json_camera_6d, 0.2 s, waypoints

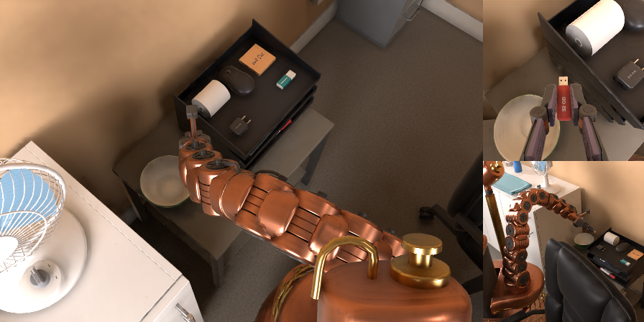R -117 -59 1220, -13 -31 94, 99 -15 9, 17. Camera 1752, 3 -42 -91
{"arm": {"position": [-0.117, -0.059, 1.220], "rotation": [-0.111, -0.939, -0.325, 0.986, -0.146, 0.085], "gripper": 0.017}}

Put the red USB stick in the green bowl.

{"arm": {"position": [-0.179, 0.011, 1.252], "rotation": [-0.328, -0.898, -0.295, 0.898, -0.393, 0.198], "gripper": 0.008}}
